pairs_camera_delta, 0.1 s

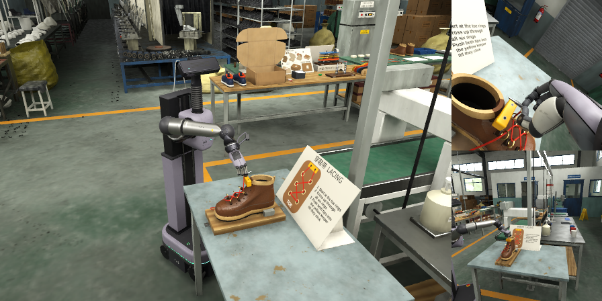R 82 108 1447, 24 84 49, 24 43 -87, 0, tips 13 33 90, 16 44 93, 6 37 55, -8 35 49. Base. Camera 968, -1 -90 -44

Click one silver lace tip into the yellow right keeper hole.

position x=-3 y=-25 z=-22 rotation rx=+4.4 ry=+4.7 rz=-17.6 grip=+1 thumb thumb_x=+1 thumb_y=+4 thumb_z=-2 index index_x=+1 index_y=-6 index_z=-4 middle middle_x=+0 middle_y=+1 middle_z=-2 ring ring_x=+0 ring_y=+0 ring_z=-1 | base forward=+0 left=+0 turn_left=+0.0
